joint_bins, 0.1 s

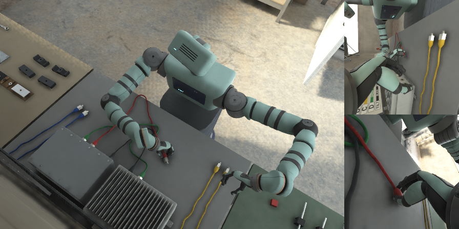R joints 83 30 -52 95 -106 94 79, 443 69 16, 17 24 -96, -81 58 0, 13, tips 13 25 104, 20 51 105, 5 51 105. L joints 86 113 -64 99 -53 89 39, 471 377 167, 49 -18 -85, 34 94 0, 34, tips 13 -16 105, 20 -62 106, 5 -63 106. Torso joints 138. Base. Camera 877 270 1141, -49 -22 -85, -54 84 9

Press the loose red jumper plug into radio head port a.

133 128 130 127 130 131 129 0 128 128 128 128 128 128 128 128 128 128 128 128 128 128 128 128 106 128 128 128 128 128 128 128 128 128 128 128 128 128
